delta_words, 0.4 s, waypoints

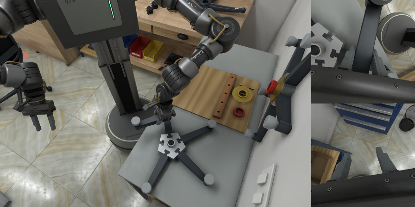R -533 711 360, 2 82 -57, -100 0 -3, 56. L -44 781 424, -26 96 -9, -30 0 95, 33. Camera 884, -6 83 55, 100 7 0

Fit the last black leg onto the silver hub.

R right 0 L left 46 down 5 near 62 cw 23 close 12
